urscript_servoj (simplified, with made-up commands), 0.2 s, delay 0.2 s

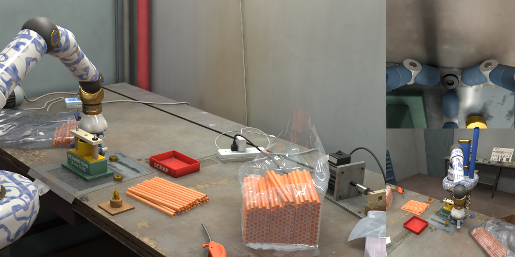R joints -28 58 3 72 -4 50 62, 556 289 -1, 0 0 -100, 87 -49 0, 26, tips 0 -21 132, 18 10 132, -18 10 132. Torso joints 480. Base. Camera -387 -1312 718, 61 72 -32, 77 -64 2
servoj([-0.4938, 1.0070, 0.0598, 1.2603, -0.0686, 0.8806, 1.0817])
rq_move(209)
set_thumb([0.000, -0.021, 0.132])
set_index([0.018, 0.010, 0.132])
set_middle([-0.018, 0.010, 0.132])
set_torso([0.480])
set_base([0.000, 0.000, 0.0000])

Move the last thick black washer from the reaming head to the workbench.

servoj([-0.4934, 0.9526, 0.0607, 1.2636, -0.0648, 0.9316, 1.0794])
rq_move(205)
set_thumb([0.000, -0.023, 0.133])
set_index([0.018, 0.011, 0.132])
set_middle([-0.018, 0.011, 0.132])
